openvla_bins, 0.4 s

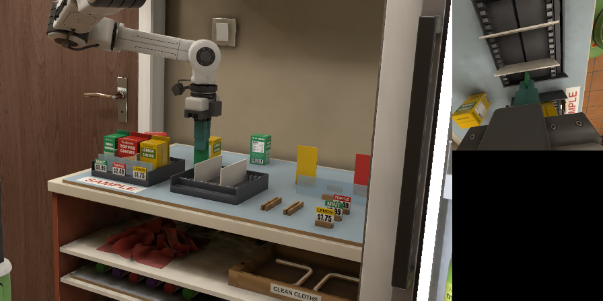R -61 -15 1523, -4 97 22, -48 18 -86, 3. Base. Camera 436, 4 -97 -22

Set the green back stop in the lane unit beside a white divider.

128 129 129 128 128 128 0 128 128 128
